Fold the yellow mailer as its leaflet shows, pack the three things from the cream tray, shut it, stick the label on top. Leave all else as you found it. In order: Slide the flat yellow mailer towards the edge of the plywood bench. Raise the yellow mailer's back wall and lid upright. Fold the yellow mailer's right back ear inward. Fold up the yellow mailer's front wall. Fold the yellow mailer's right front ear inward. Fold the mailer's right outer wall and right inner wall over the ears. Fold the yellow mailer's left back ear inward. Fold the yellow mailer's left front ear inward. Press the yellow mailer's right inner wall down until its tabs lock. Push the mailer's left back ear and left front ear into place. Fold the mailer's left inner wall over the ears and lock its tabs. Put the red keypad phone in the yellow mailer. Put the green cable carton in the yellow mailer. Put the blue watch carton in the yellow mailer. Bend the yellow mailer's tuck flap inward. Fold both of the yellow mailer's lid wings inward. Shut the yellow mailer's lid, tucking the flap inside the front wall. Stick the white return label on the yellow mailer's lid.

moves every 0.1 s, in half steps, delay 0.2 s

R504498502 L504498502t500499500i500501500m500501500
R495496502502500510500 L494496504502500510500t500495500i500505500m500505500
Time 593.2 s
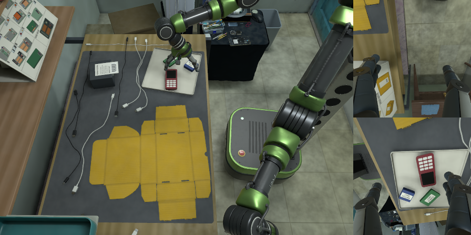C559 R506740457500600500401500514126t500425646i512574647m488574647e568659483 L558729271500600500599500486126t500575645i512426647m488426647e588671346

R482496505503500526500 L482494505503500526500i500505500m500505500
R478492509505498536500 L466492530503504535500t500495500i500505500m500505500
R481490515504496538500 L452492568500512533500t500496501i500503501m500503501
R486486520506494534500 L440490602498518528500t500489503i500508502m500508502
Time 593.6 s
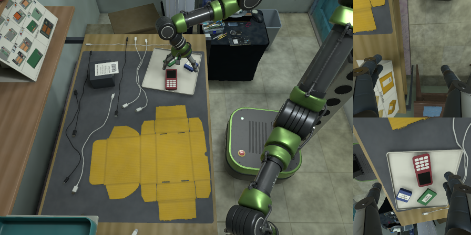C559 R503740457492600501401492514126t500425646i512574647m488574647e570661483 L556729272492600501599508486123t500571646i512431647m488431647e589672347

R489488523505494531500 L434490619497522525500t500497501i500503501m500503501
R487488523505490527500 L432490623498524523500t500493501i500505501m500505501
R487490523507484519500 L433492621498524523500t500505498i500496499m500496499
R485488522509480513500 L434492619499526521500
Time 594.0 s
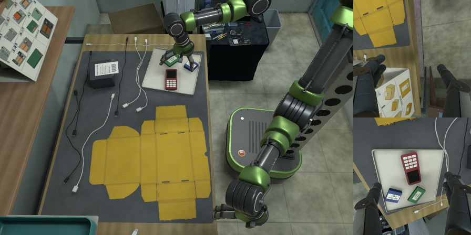C559 R500738460472596504404472510126t500425646i512574647m488574647e580670486 L545727288476597502594524476110t500564647i512436648m488436648e593679358

R485488522510478511500 L434492619499526521500
R483484525508474511500 L433492621498528517500i500498499m500498499
R477482533509470509500 L435492622498530514500
R474478541509464509500 L433492621499532511500
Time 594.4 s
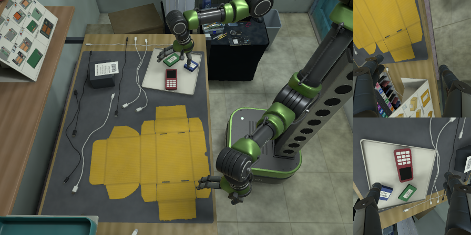C559 R497736463464593505407464497126t500425646i512574647m488574647e583673487 L533726308464593505586535462118t500568646i512433647m488433647e597685371

R469476545506460510500 L433490621497532510500
R469476545503458512500 L431490620497532510500
R469478545500458513500 L433492621497532510500
R470476543499458515500 L433492621499532511500
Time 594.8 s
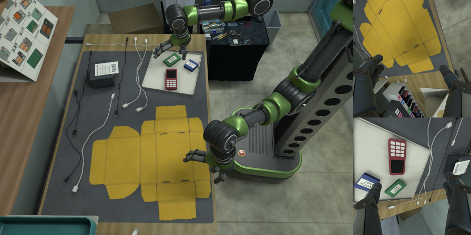C559 R492733470458591500412460476126t500425646i512574647m488574647e583673488 L521725329460591510575539446118t500568646i512432647m488432647e599687380

R469476545499458515500 L433490621499532511500
R469474545499458515500 L431490620498532508500
R469474545499458515500 L431490620497532510500
R470474543499458515500 L431490620497532510500
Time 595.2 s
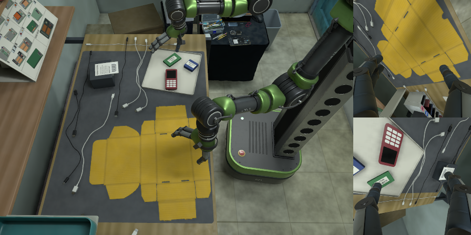C559 R486729477452587488424452455126t500425646i512574647m488574647e584674492 L509724350458589517561542433119t500568646i512432647m488432647e599687385

R468474543499458515500 L431490620497532510500
R468472543500458518500 L432488618498532508500
R468470543500458518500 L432488618498532508500
R471468542499458515500 L432486618497532510500
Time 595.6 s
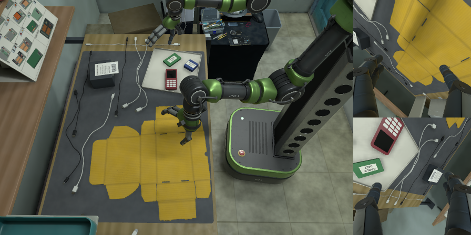C559 R480724484450583475442446439126t500425646i512574647m488574647e584675497 L496722370457587523545543422119t500568646i512432647m488432647e595687388

R469466541499458515500 L431486620499532511500
R470466539499458515500 L429484619499532511500
R469464536498458517500 L430484617497532510500
R471464537499458515500 L428484617497532510500
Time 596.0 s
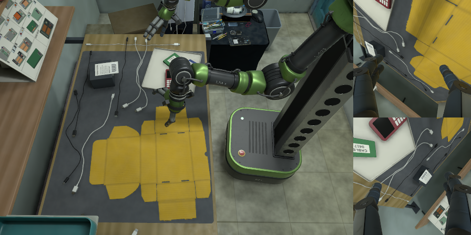C559 R474719490450578462464442427126t500425646i512574647m488574647e582674501 L484720391458586530527544414119t500568646i512432647m488432647e588685392

R471464537499458515500 L430484617497532510500
R476470531498468513500 L430484617498532508500
R487482518498480508500 L430482617498532508500
R497492507500492504500 L444484593498524508500
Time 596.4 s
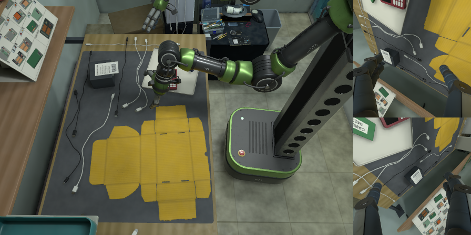C559 R469713496455573449489439422126t500425646i512574647m488574647e579672506 L472718411460584537508543410119t500568646i512432647m488432647e579681397

L470490554499514506500
L490494520
hold
hold
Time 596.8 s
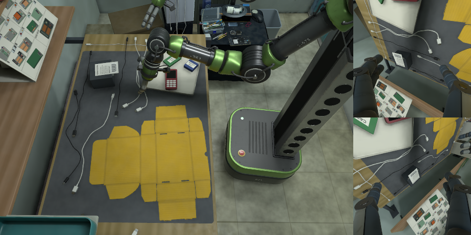C559 R467712498456572446495439421126t500425646i512574647m488574647e577671508 L463716426462583541495542409119t500568646i512432647m488432647e570675403

hold
hold
hold
R503498499
hold
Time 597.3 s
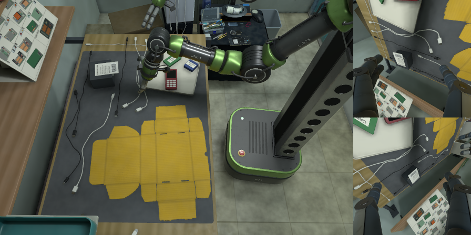C559 R468712498456572447495439421126t500425646i512574647m488574647e578671507 L463716426462583541494542410119t500568646i512432647m488432647e570675403

hold
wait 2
R503498499 B499503501
B498510502
R504496497 L504498497 B495521504
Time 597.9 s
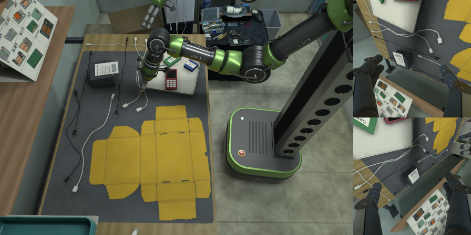C559 R468712498456572447495439421126t500425646i512574647m488574647e578671507 L463716426462583541494542410119t500568646i512432647m488432647e570675403

B493531507
B491541510
B489549511
B487555512
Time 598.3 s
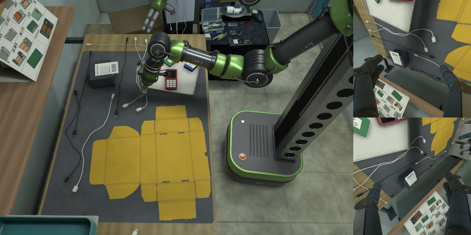C559 R468712489456572446496438422126t500425646i512574647m488574647e578671498 L464716417461583540496542409119t500568646i512432647m488432647e571676394

B486559513
B485562514
B485563515
B485562515
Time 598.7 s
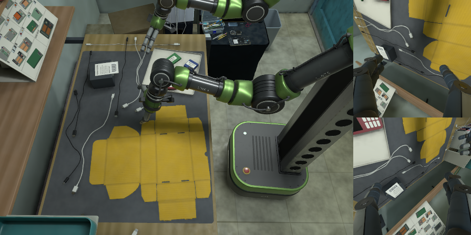C559 R468712457458572445499439421126t500425646i512574647m488574647e578671472 L467716385460583539499542409119t500568646i512432647m488432647e575676368

B486560514
B487557513
B488551511
B490543510
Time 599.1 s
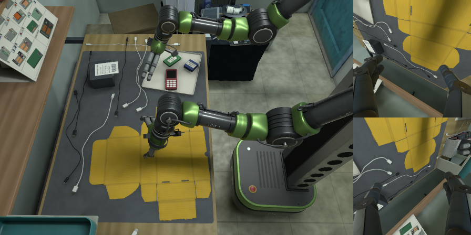C559 R471712422461572443502439421126t500425646i512574647m488574647e580671442 L473716350458583537503542409119t500568646i512432647m488432647e581675337

B492535508
R502500508498500499500 B494525506
B496515503
hold
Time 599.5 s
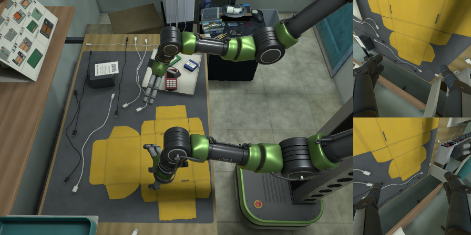C559 R474712396462572442505439421126t500425646i512574647m488574647e582671420 L478716324457583536506543410119t500568646i512432647m488432647e586675316

hold
hold
hold
hold
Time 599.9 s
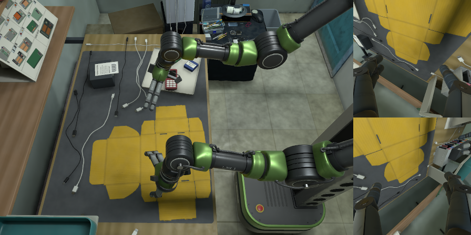C559 R474712392463572441505438421126t500425646i512574647m488574647e582670416 L479716320457583536506542410119t500568646i512432647m488432647e588675311

hold
L502500497
R502508501e496506499 L502508501e494506501
R501524503e496520499 L501522503e494522501
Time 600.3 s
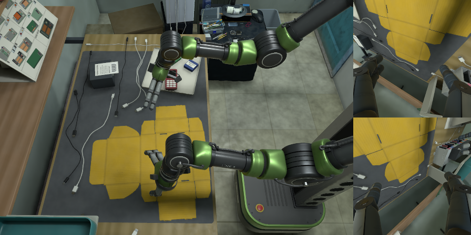C559 R474712392463572441505438421126t500425646i512574647m488574647e582671416 L479716320457583536506542410119t500568646i512432647m488432647e588675311

R501540503e496538499 L502540504e496538499
R502554501e496548499 L502554501e497548501
R503562499e497552501 L503564499e497552501
R503560499e497552501 L504560498e497552501
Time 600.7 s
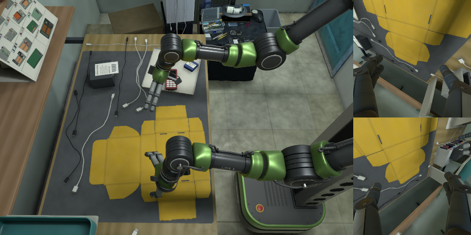C559 R474715392463572441505438421126t500425646i512574647m488574647e582674416 L479719320457583536506542410119t500568646i512432647m488432647e588679311

R503554499e497550501 L503554499e497552501
R503552499e496550499 L503550499e496550499
R503550499e496550499 L502550501e496550499
R503550499e496550499 L502550501e496550499
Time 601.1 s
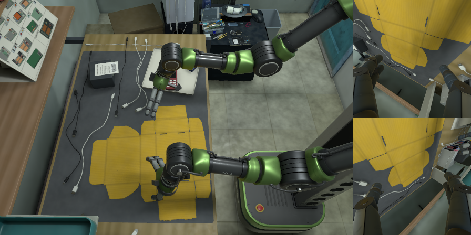C559 R474726392463572441505438421126t500425646i512574647m488574647e582683416 L479730320457583536506542410119t500568646i512432647m488432647e588688311

R502550501e496550499 L502550501e496550499
R502550501e496550499 L503550499e496550499
R502548501e496550499 L503546499e496550499
R503536499e496548499 L503536499e494548501
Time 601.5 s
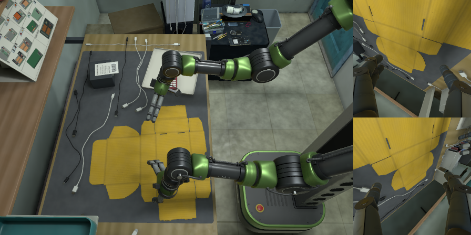C559 R474735392463572441505438421126t500425646i512574647m488574647e582692416 L479739320457583536506542410119t500568646i512432647m488432647e588697311

R503520499e496532499 L503522499e494532501
hold
hold
hold
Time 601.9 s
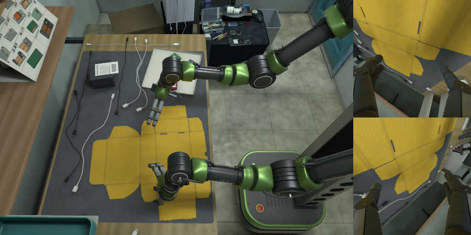C559 R474742392463572441505438421126t500425646i512574647m488574647e582701416 L479746320457583536506542410119t500568646i512432647m488432647e588706311

hold
L502500501 E486499
R502500501 E459497
E425495
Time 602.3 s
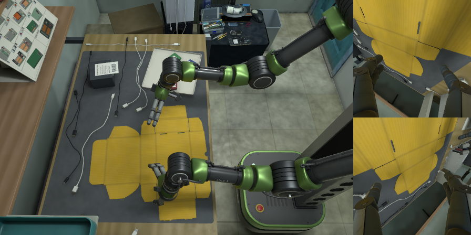C559 R474742392463572441505438421126t500425646i512574647m488574647e582701416 L479746320457583536506542410119t500568646i512432647m488432647e588706311

E397493
E382492
E385492
E405494
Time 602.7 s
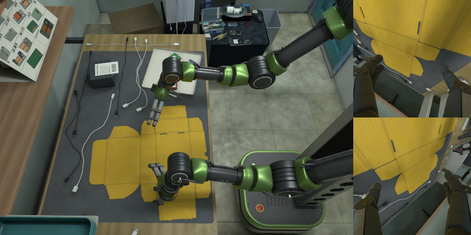C559 R474742392463572441505438421126t500425646i512574647m488574647e582701416 L479746320457583536506542410119t500568646i512432647m488432647e588706311

E439496
hold
hold
hold
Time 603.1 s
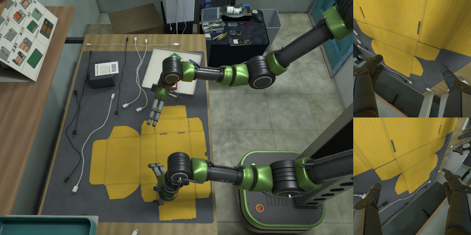C559 R474742392463572441505438421126t500425646i512574647m488574647e582701416 L479746320457583536506542410119t500568646i512432647m488432647e588706311

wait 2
L502498500
R502502500 L502502500
R498528502 L498526500
R494556503 L494556503
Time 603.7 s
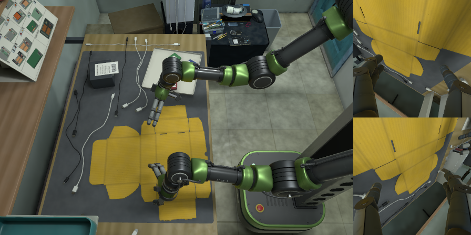C559 R474742392463572441505438421126t500425646i512574647m488574647e582701416 L479747320457583536506542410119t500568646i512432647m488432647e588706311

R494572503 L495572505
R496570503 L497570507
R500556500 L499556504
R504542499 L503540504
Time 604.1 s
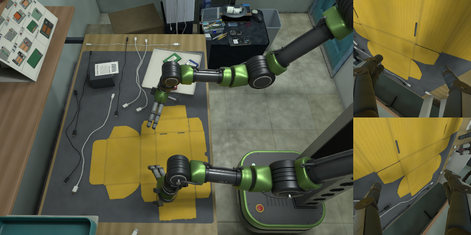C559 R473750392463572441505438421126t500425646i512574647m488574647e581701416 L478754320457583536506542410119t500568646i512432647m488432647e587706312

R510524497 L509522503
R516520496 L515518506t500501500
R526518496t500498499 L525518506
R540516496 L538516508
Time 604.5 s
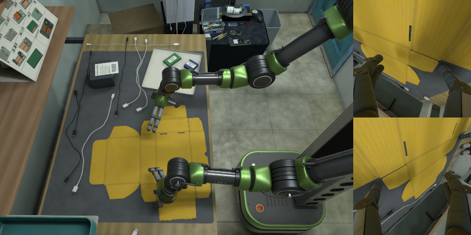C559 R473756393462572442506439421126t500427646i512574647m488574647e581700416 L478760321456583535506541409118t500567646i512432647m488432647e587706312

R562514507489502494500t500497499 L555516514503500495500t500502500
R580508518479504493500t500495498 L570516520505502493500
R592506531472504492500 L579516524505502493500
R596504536471504492500t500492497 L581516528505502493500t500502499
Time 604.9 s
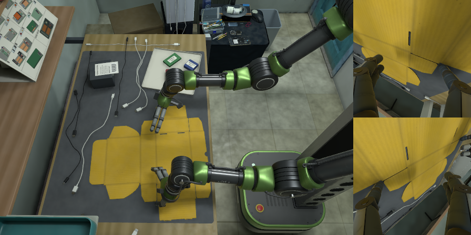C559 R477757393462572442507440420126t500429647i512574647m488574647e586704416 L481761322455583534504539408118t500567646i512432647m488432647e592708312

R595504538471504492500t500490496 L581516530505502493500
R595504538470504490500 L579516530505502491500
R595504538472504490500t500487495 L579514528505504491500
R593504539472504490500t500486494 L579514528t500499501
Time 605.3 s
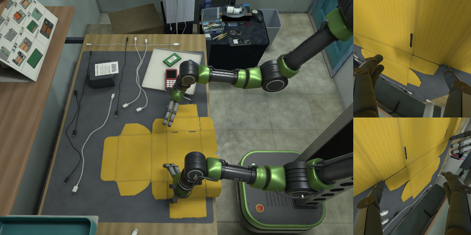C559 R491755398461564434506430429125t500431648i512574647m488574647e600712420 L493761326457584534501538407121t500570645i512432647m488432647e602714313

R586504535472504492500t500485493 L573514525505502493500t500498501
R576506533472504492500t500484492 L564514523505502493500t500497501
R563506529472504492500t500483492 L553514518503504493500t500496501
R549506527474504490500t500483492 L543514514
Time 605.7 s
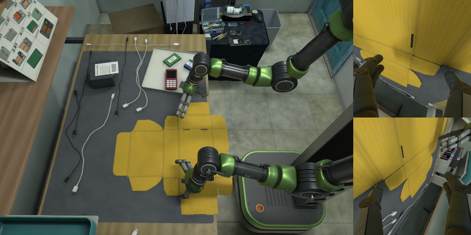C559 R504754404461554426504420440126t500431648i512574647m488574647e612717423 L504761330459585533499536407122t500571645i512432647m488432647e612717313

R533508519480502491500t500482491 L530514510505502493500t500496502
L517512507t500496502
Rt500481490 Lt500495502
R512512500497502492500t500481490
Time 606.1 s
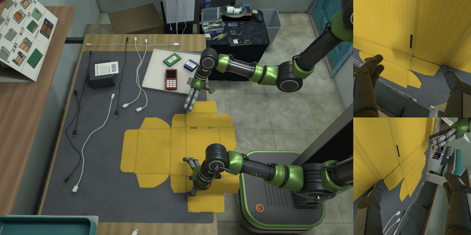C559 R512752408460544420503413451126t500429648i512574647m488574647e618718424 L511761332461586533497535406121t500570645i512432647m488432647e617718313

R512512500t500480489
Rt500480489 Lt500494502
R506508499t500479489 L504508499
R490496498t500479489 L493498491t500494502
R476486500495502493500t500479489 L498482490508496497500t500494502
